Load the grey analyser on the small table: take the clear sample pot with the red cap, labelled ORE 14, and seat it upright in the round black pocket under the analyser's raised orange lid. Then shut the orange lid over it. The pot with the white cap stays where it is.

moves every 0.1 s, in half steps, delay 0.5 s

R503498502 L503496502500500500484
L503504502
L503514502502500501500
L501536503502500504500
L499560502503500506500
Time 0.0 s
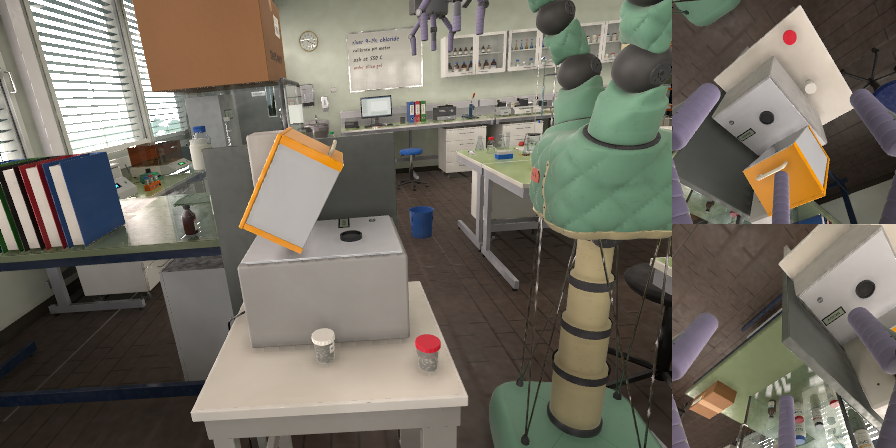C518 R571479543500600500481500402102e650417581 L556480444500600500481500402102e643419455

L500586500505500507500
L500610500507500508500
L497626501508500510500
L497634501508500510500
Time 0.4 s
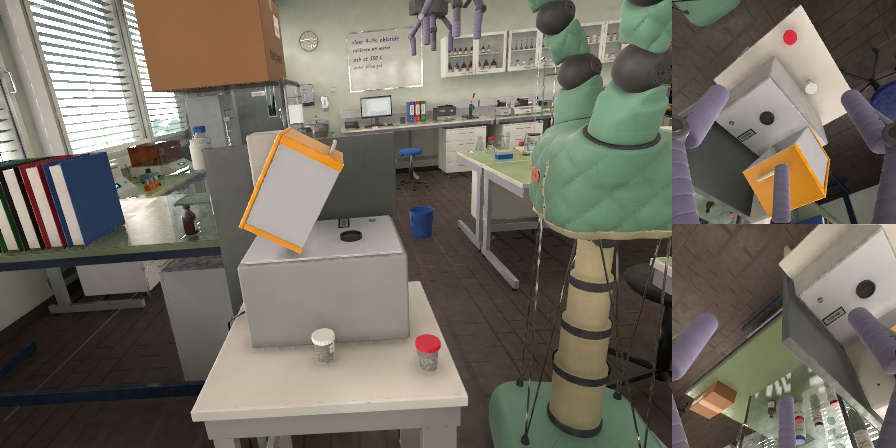C518 R571479543500600500481500402102e650417581 L556482444500600501481501402086e643419455

L497636501509500512500
L497636501509500512500
L497636501509500512500
R505496503 L497636501507500511500
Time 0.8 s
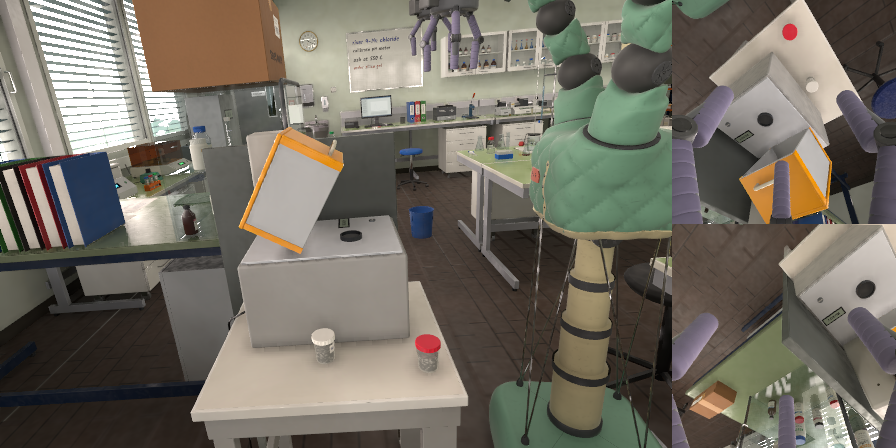C518 R571479543500600500481500402102e650418581 L555496444496600503481503402086e644420454

L497638501507500511500
L497638501507500511500
L497638498509500512500
L497638498509500512500
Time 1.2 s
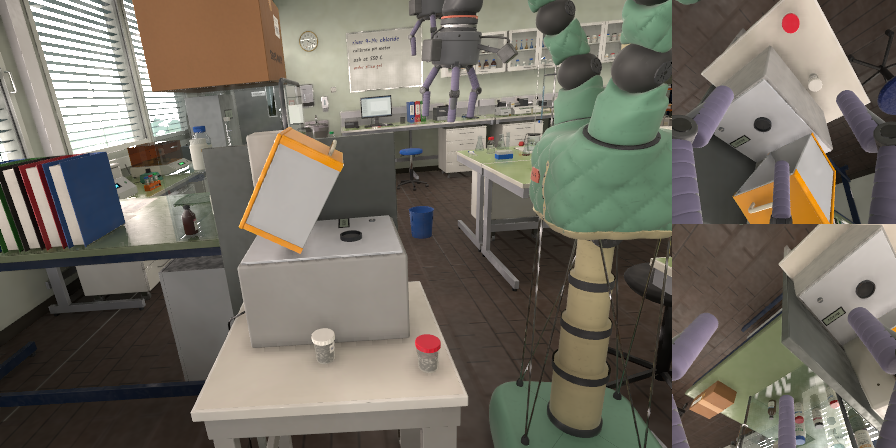C518 R570479543500600500481500402102e650418581 L554518444491599509481507402086e641423451

L497638498509500512500
L497638501507500511500
L497638501507500511500
L497638501508500510500
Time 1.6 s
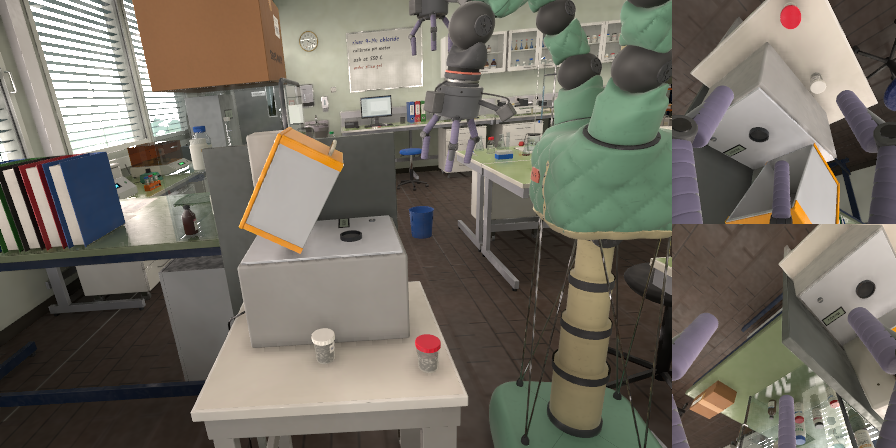C518 R571479543500600500481500402102e650417581 L552540444485598513480510403086e634429447

L497636498507500511500
L497636498507500511500
L496636500509500512500
L496638500509500512500
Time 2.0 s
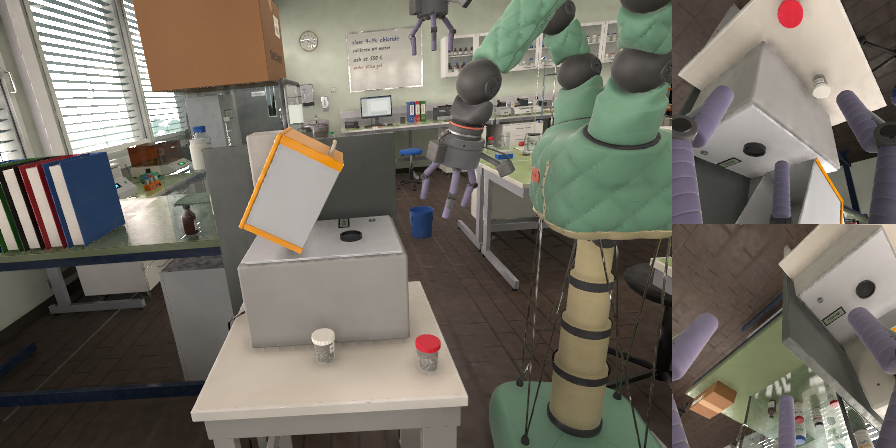C518 R571479543500600500481500402102e650417581 L551563443480596518479514403086e626440443

L496638500509500512500
L496638500507500511500
L497638498507500511500
L496636500507500511500
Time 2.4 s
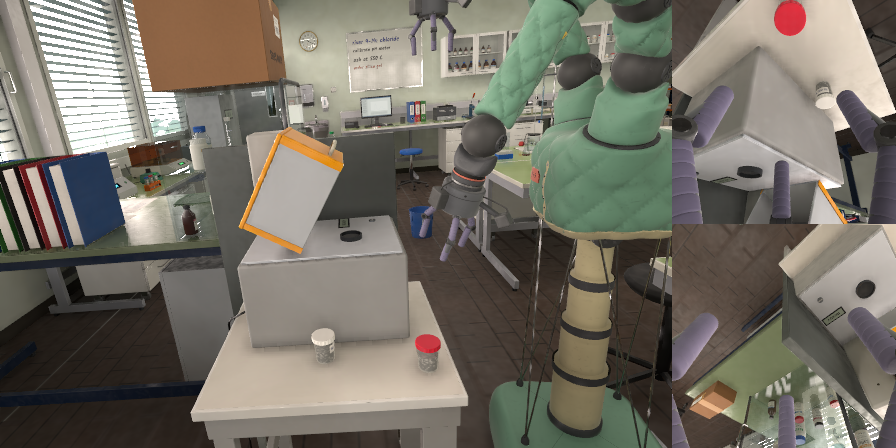C518 R571479543500600500481500402102e650417581 L550585443475594523478518404086e618454438

L496628500507500511500
L495614501507500511500
L497590501506500510500
L497566501505500507500
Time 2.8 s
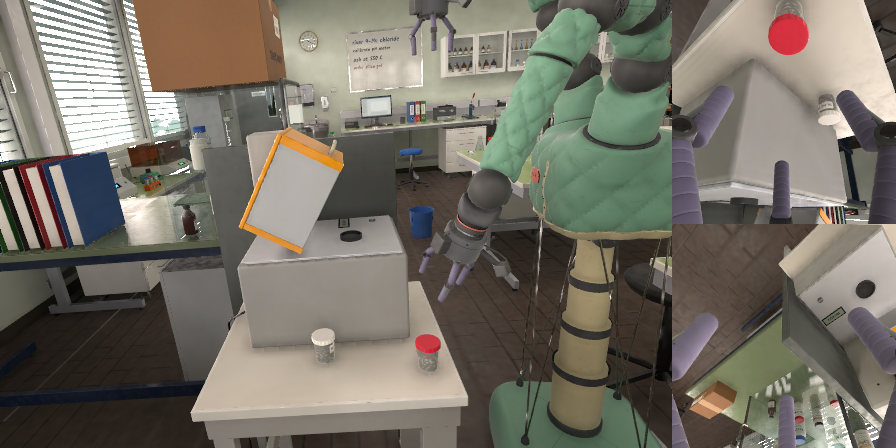C518 R571479543500600500481500402102e650417581 L549607442470591528477521405086e612473433

L497538501
L501518503
hold
hold
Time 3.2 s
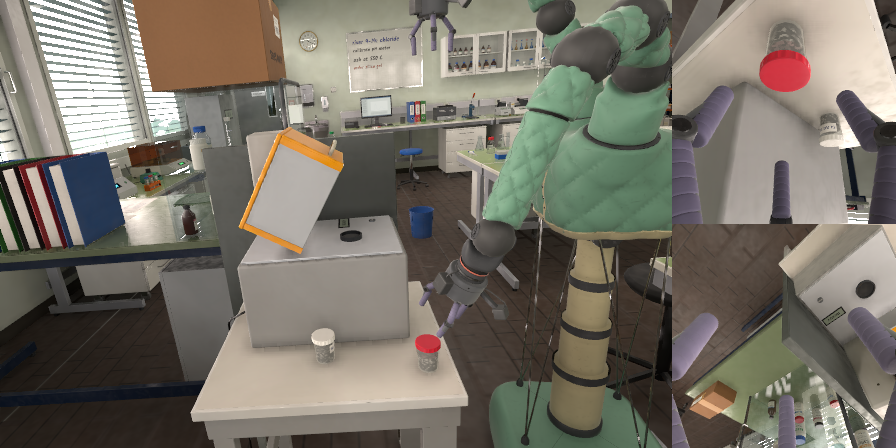C518 R571479543500600500481500402102e650417581 L548628442465588532475524406086e611494432

hold
L502496501
hold
L502494501
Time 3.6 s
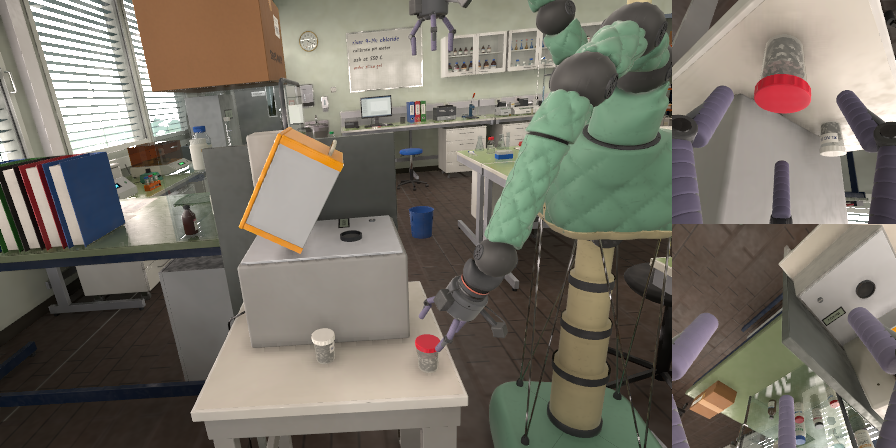C518 R571479543500600500481500402102e650417581 L548635442463587533475525407086e611504432

L503492502
hold
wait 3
L499504506
L494514510
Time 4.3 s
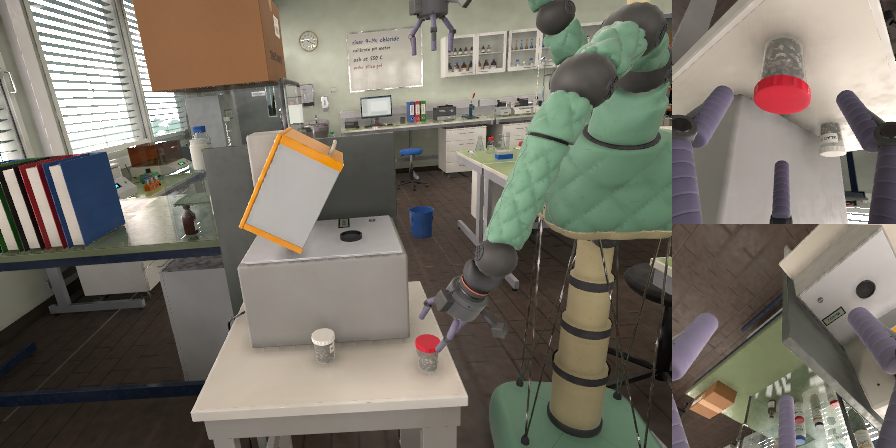C518 R571479543500600500481500402102e650417581 L548635442463587533475525407086e611505432

L488530516
L482542522
L480552526
L478552526
L482546522
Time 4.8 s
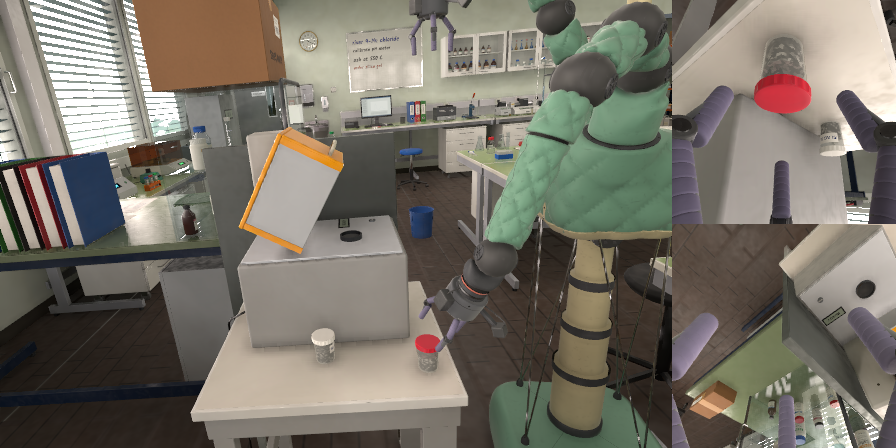C518 R571479543500600500481500402102e650417581 L548635442463587533475525407086e611504432

L485534517
hold
L498508508
L501500503
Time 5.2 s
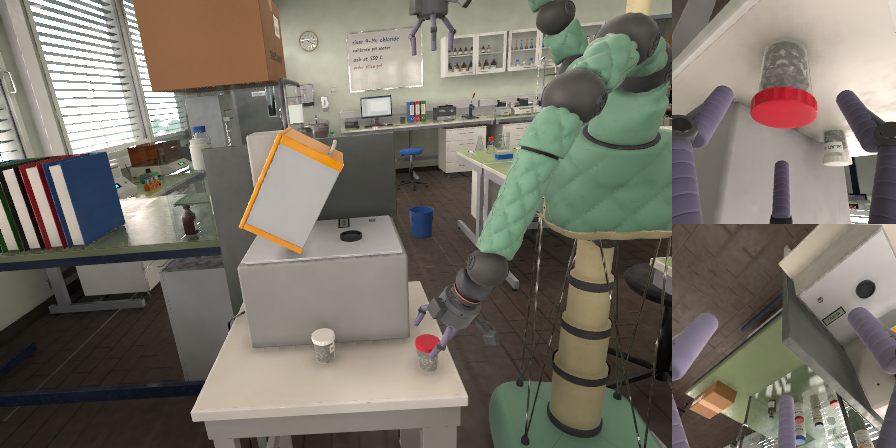C518 R571479543500600500481500402102e650417581 L545642445463587533475525407086e609511435

L501498503499500502468
L502496501
hold
hold
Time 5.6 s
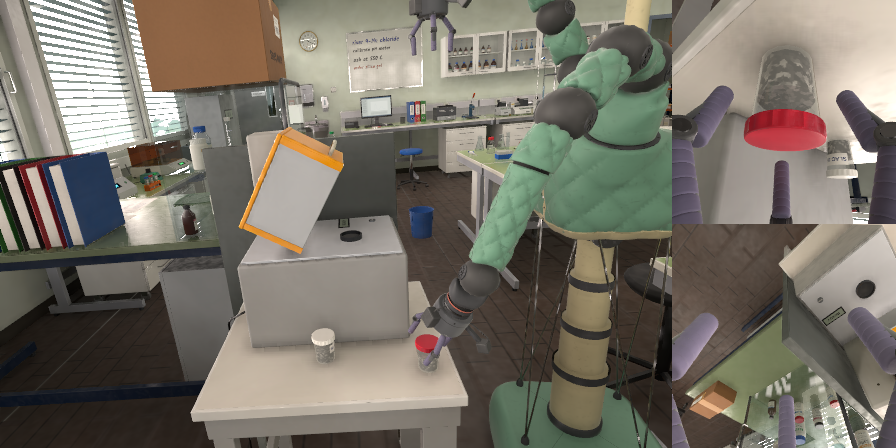C518 R571479543500600500481500402102e650417581 L542648448463587533475525407086e607519437

hold
hold
hold
hold
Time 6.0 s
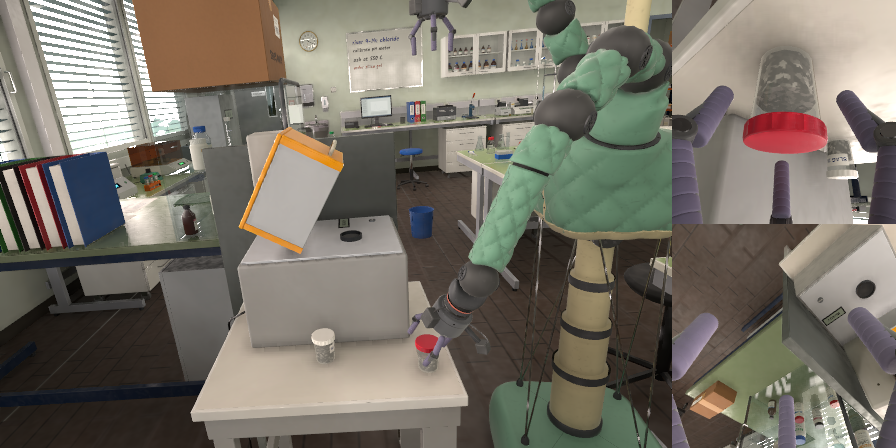C518 R571479543500600500481500402102e650417581 L542649448463587533475525407086e607519438

L503496502500500500494
hold
hold
hold
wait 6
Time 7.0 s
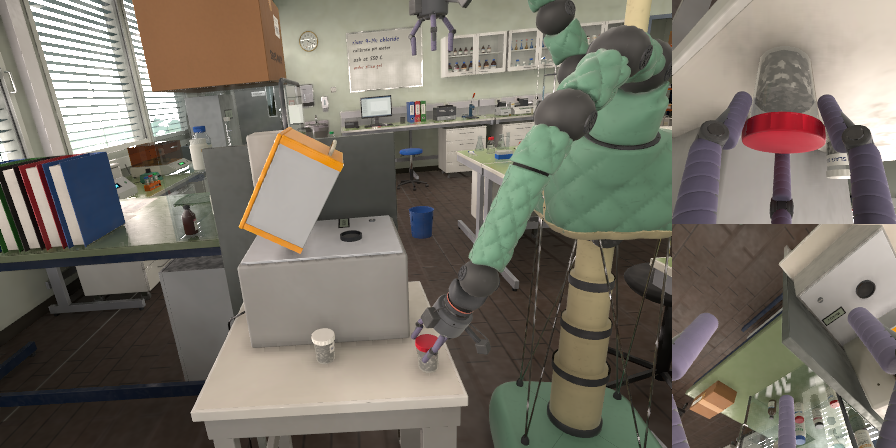C518 R571479543500600500481500402102e650417581 L542649448463587533475525406058e607519438

hold
L503484502
L503468502e493470492
L502440504500498500500
L501414505500496500500
L499388506500490500500
L498370508500484500500
L497358512500480500500
L496352514500476500500
L496350514502474501500
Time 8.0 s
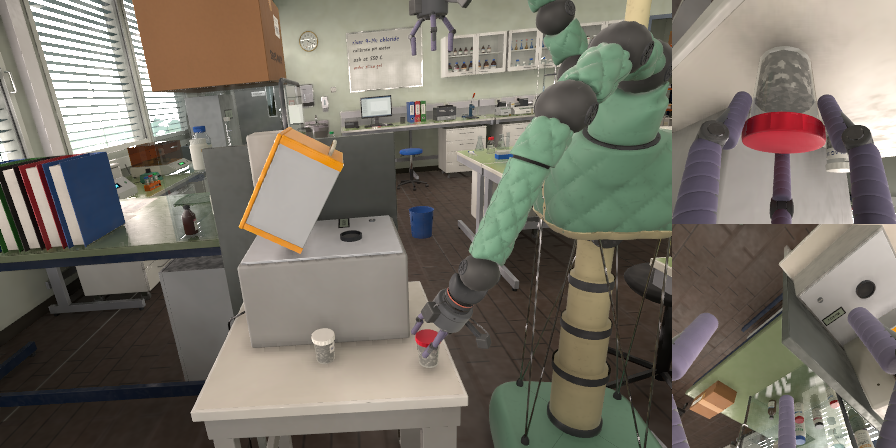C518 R571479543500600500481500402102e650417581 L542644448463587533475525406058e607515437

L495350516502474501500
L494350518502472501500
L490352524501470498500
L483358537501468498500
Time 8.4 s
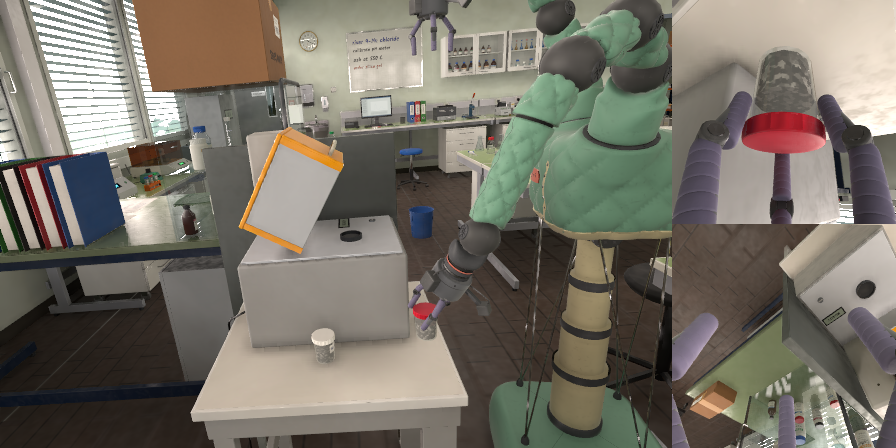C518 R571479543500600500481500402102e650417581 L541624449460587529483524404058e608497437

L473368554500466500500
L461386575500464500500
L452408595500462500500
L443436610500462500500
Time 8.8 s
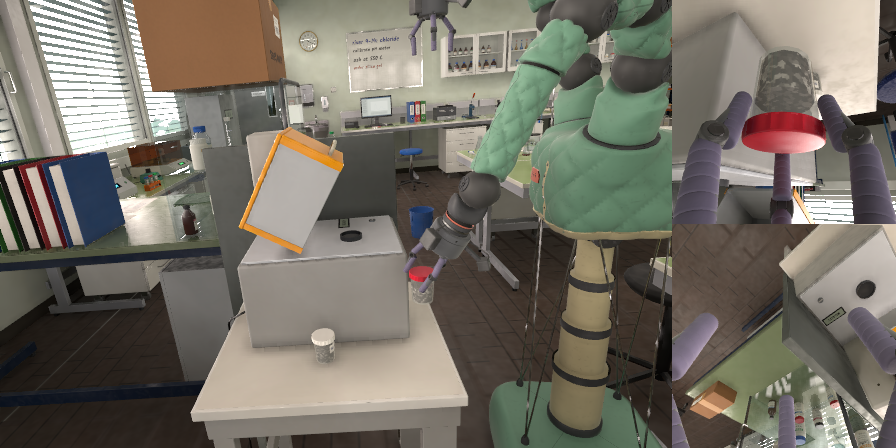C518 R571479543500600500481500402102e650417581 L540601451455586523498525403058e612476440

L440460618500464500500
L442480615502470501500e455506578
L449492602501474503500
L460496581501480503500
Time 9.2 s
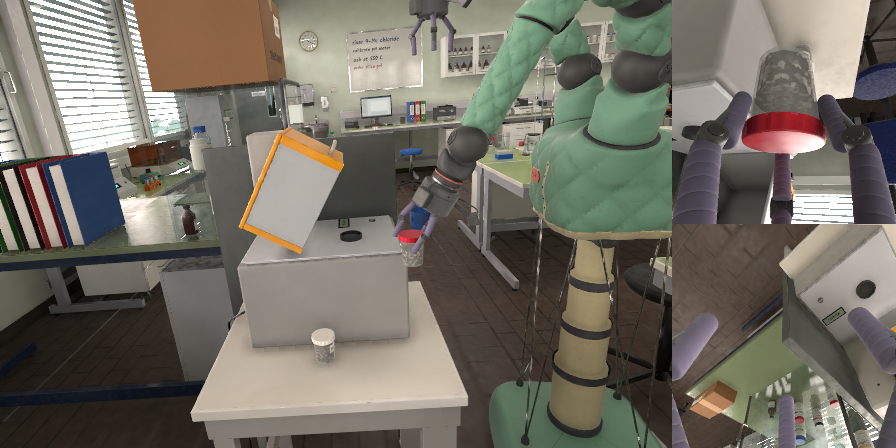C518 R571479543500600500481500402102e650418581 L535581459452587514516525404058e615458446

L473498558499486502500
L484496535500492500500
hold
hold
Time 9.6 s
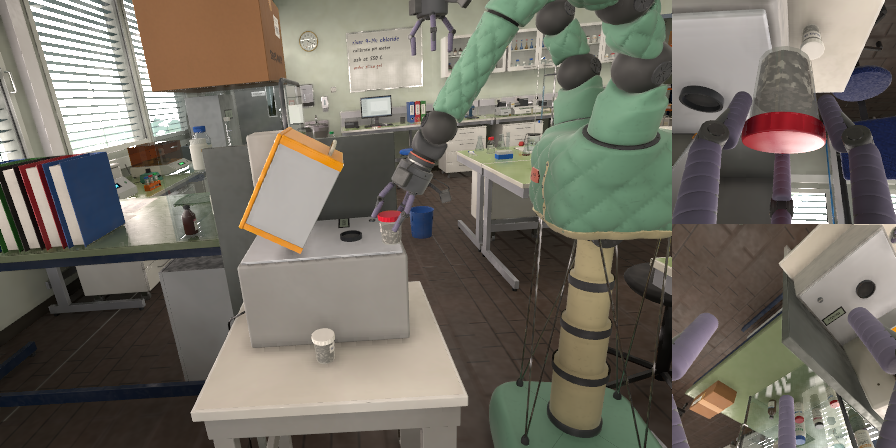C518 R570479543500600500481500402102e650417581 L525576477451587505534525409058e607452457

hold
hold
hold
L498498511
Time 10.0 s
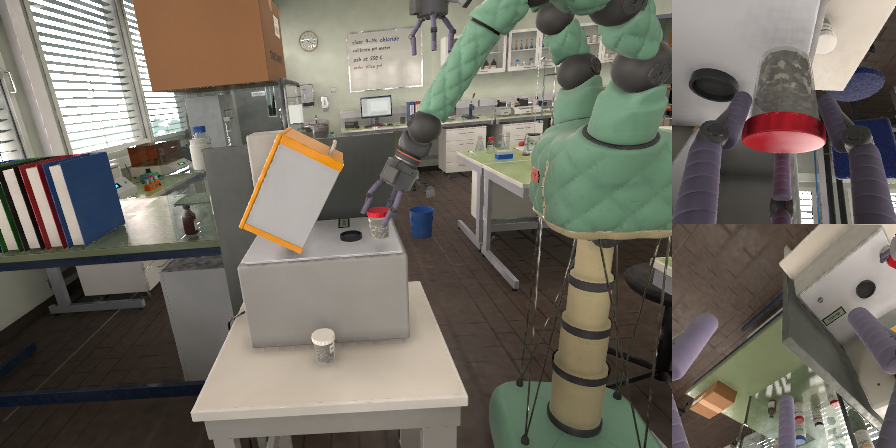C518 R571479543500600500481500402102e650417581 L520576486450587501541525412058e603455465

L491498520
L478498538
L464498553
L453498568
L446498577
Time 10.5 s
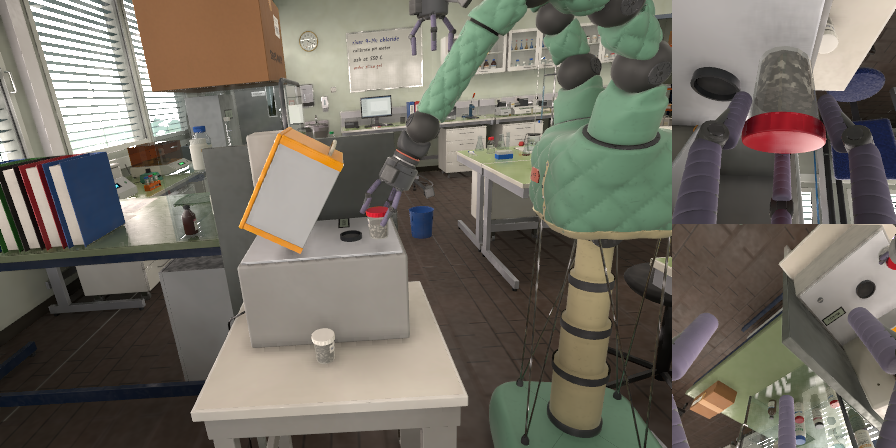C518 R571479543500600500481500402102e650417581 L520576486450587501541525412058e603455466

L444498581
L446500580
L455502569
L467508553
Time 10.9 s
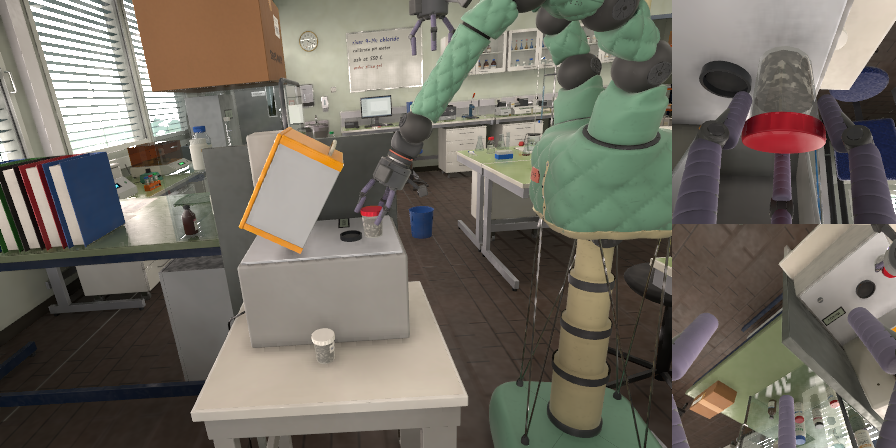C518 R571479543500600500481500402102e650417581 L516576492451587501541525412058e600456469

L481514533
L490522517
L498524508
L502524504
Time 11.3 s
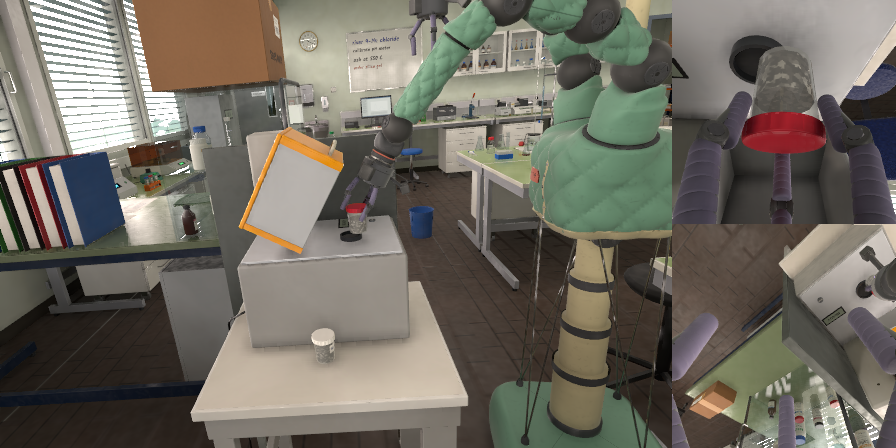C518 R571479543500600500481500402102e650417581 L507577504451587501541525412058e595461477

hold
L503508502
hold
hold
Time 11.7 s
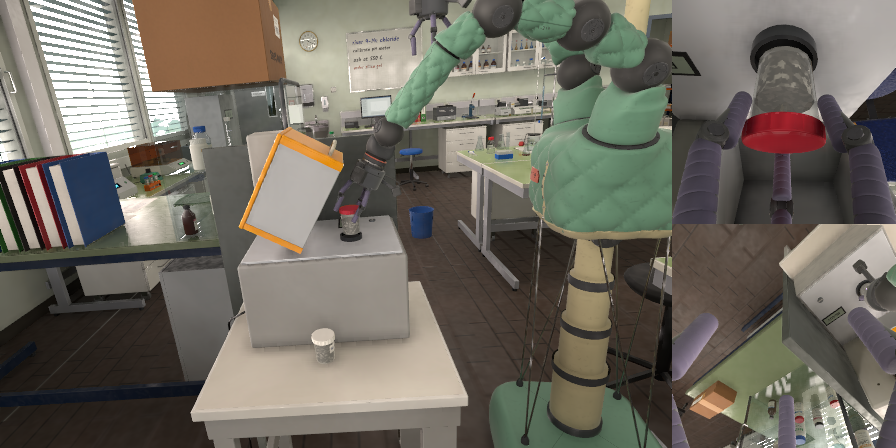C518 R571479543500600500481500402102e650417581 L503580509450587501541525412058e592466482

hold
hold
L504498500500500500523
hold
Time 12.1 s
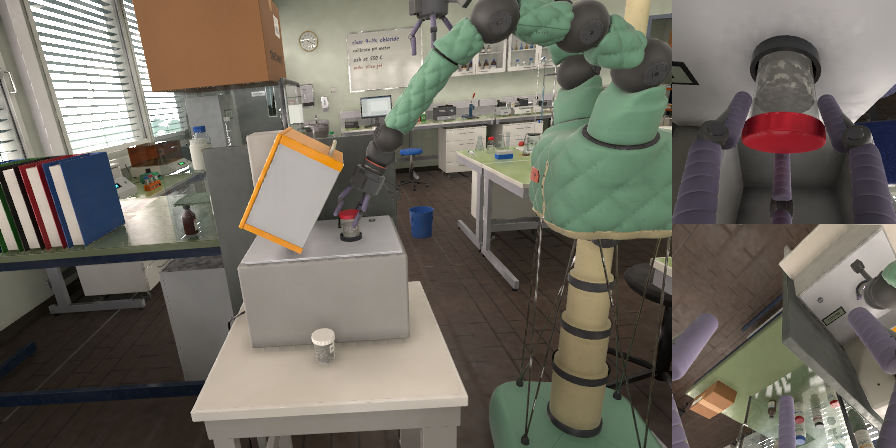C518 R571479543500600500481500402102e650417581 L503583509450587501541525412058e591468482

hold
hold
hold
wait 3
L503494502
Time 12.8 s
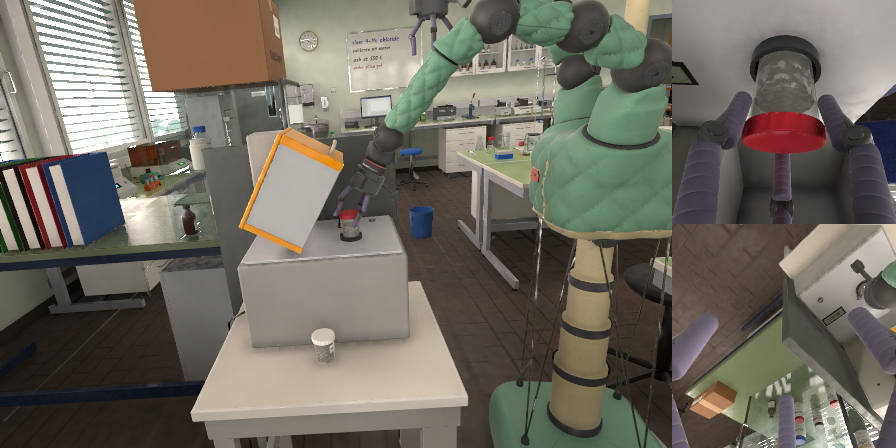C518 R571479543500600500481500402102e650417581 L503583509450587501541525412061e591469482

L509486501
L516474500
L530454501
L542436499
L559416498
L571402493
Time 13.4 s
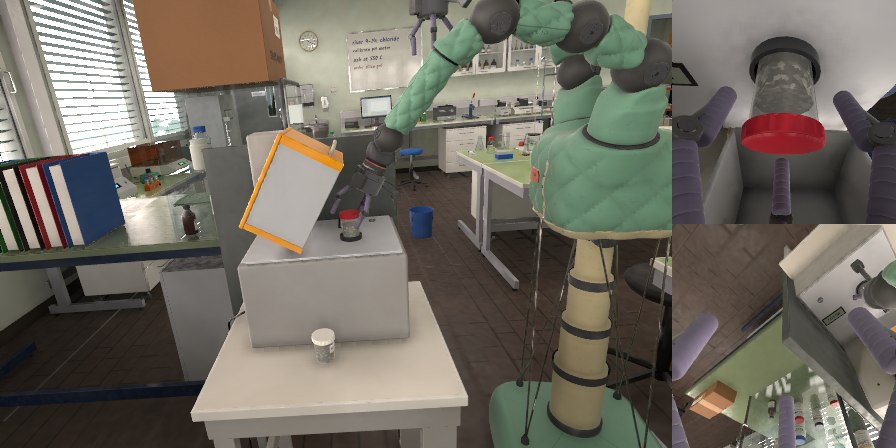C518 R571479543500600500481500402102e650417581 L503583509450587501541525412082e591469482

L579392488499498502500
L578386485501498503460
L564376486500500507500
L545370487499500509500
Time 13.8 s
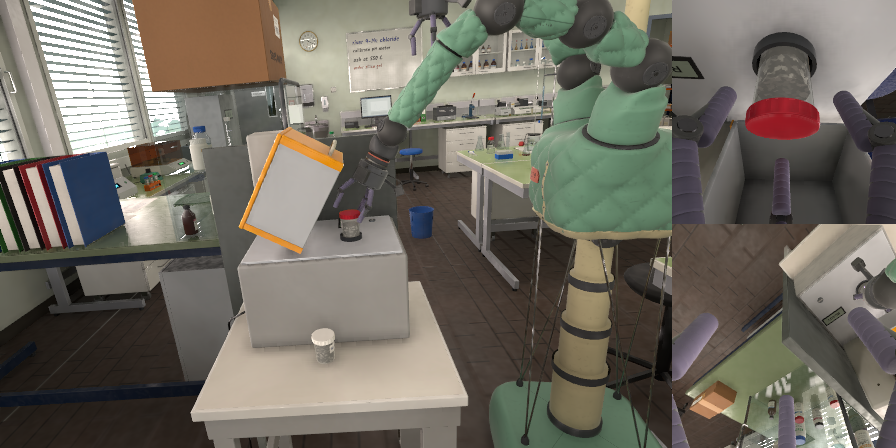C518 R571479543500600500481500402102e650417581 L506578509450587501541525412082e593463481

L526362487500500512500
L506360490501500514500
L477368491501500514500
L450380494500500512500
